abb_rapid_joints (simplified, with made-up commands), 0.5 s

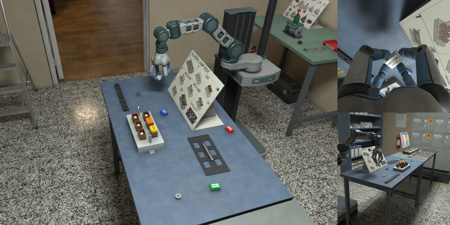R joints 93 -5 39 64 0 77 -93, 73 -646 144, 0 0 -100, 99 10 0, 30, tips 0 -25 156, 29 0 158, 0 24 156, -29 0 158. Torso joints 595. Base. Camera 1535 -1187 1045, -74 31 -60, 36 93 3
MoveAbsJ [92.9,-5.5,39.4,63.8,-0.1,77.0,-93.3], v10, fine, tool0;
g_MoveTo 29.9;
Set_thumb [0.0,-24.7,156.1];
Set_index [29.4,0.0,157.8];
Set_middle [0.0,24.2,155.6];
Set_ring [-29.2,0.0,157.7];
Set_torso [594.6];
Set_base [0.0,0.0,0.0];

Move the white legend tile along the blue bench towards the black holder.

MoveAbsJ [92.9,-5.6,39.4,63.8,0.3,77.0,-93.5], v150, fine, tool0;
g_MoveTo 27.9;
Set_thumb [0.0,-23.9,155.7];
Set_index [21.8,0.0,155.0];
Set_middle [0.0,22.4,154.8];
Set_ring [-21.5,0.0,154.9];
Set_base [-70.9,-0.3,0.6];
